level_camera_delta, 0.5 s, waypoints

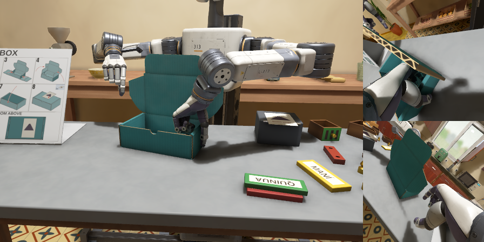R -204 160 827, 8 96 -27, 28 -28 -92, 37, tips 15 12 124, 15 83 126, 7 44 74, -10 40 66, -21 39 59. L 40 266 647, 10 99 -12, 70 -16 -70, 24, tips 15 -18 124, 15 -72 125, 6 -44 75, -10 -40 66, -22 -39 60. Base. Camera 287, 0 31 95, 100 -1 0

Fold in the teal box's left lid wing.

R535489450500501500504t500496500i500502499m500500500r500500499l501500500 L504520498499500496485t499489498i500493501m500500500r500500500l500500500 B500500500
